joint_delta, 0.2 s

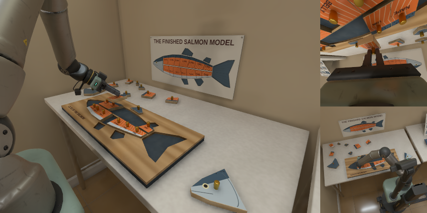R joints -43 39 18 106 -78 64 -42, 472 351 922, 70 -33 -63, 44 90 1, 12. Torso joints 504. Base. Camera 108 -300 1172, 64 64 -42, 70 -71 -2

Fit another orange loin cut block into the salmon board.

R495507496516523518536488
